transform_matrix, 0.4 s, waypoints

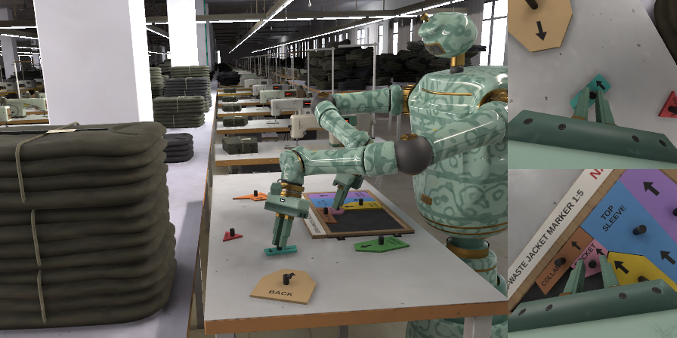R 399 -109 28, 25 -24 -94, -69 -72 1, 27. L 658 158 28, 28 20 -94, 58 -81 0, 13. Base. Camera 924 1279 491, -17 -96 -23, -98 19 -3
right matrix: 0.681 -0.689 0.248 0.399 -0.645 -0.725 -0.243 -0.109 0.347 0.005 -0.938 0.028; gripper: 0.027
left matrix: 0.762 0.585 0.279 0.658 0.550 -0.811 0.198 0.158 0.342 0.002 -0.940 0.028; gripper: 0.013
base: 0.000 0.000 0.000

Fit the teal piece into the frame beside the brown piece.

right matrix: 0.661 -0.711 0.241 0.411 -0.668 -0.704 -0.241 -0.123 0.341 -0.002 -0.940 0.064
left matrix: 0.821 0.484 0.302 0.641 0.456 -0.875 0.163 0.144 0.343 0.003 -0.939 0.072; gripper: 0.000
